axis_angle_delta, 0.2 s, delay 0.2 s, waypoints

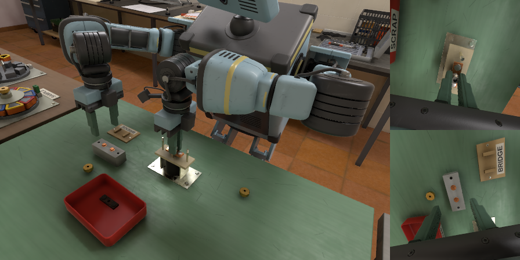R 508 -191 110, 2 1 -100, -100 0 -2, 54. L 441 -4 86, 0 -1 -100, -100 -2 0, 12. Base. Camera 855 303 502, -70 -42 -57, -55 83 6

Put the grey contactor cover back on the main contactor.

right position: 0.1 -0.1 -3.7; rotation: -0.92 -0.40 0.00 0.4
left position: 0.1 0.1 1.5; rotation: 0.06 0.78 0.63 0.4; gripper: 2.7
base: 0.0 0.0 0.0
